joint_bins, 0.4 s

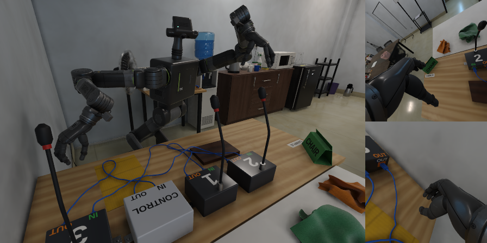R joints 94 134 -94 119 -136 82 -89, 109 -704 885, -2 -13 -99, -17 -98 14, 29, tips 15 25 125, 21 69 125, 4 69 125, -13 69 121, -28 71 109. L joints 116 7 -62 81 67 -111 65, 502 -24 1175, 0 0 -100, -100 0 0, 96, tips 15 12 123, 21 -106 124, 4 -106 125, -13 -107 122, -28 -104 102. Torso joints 215. Base. Camera 733 -921 1269, -53 74 -40, 81 58 0

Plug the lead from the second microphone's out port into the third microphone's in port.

done
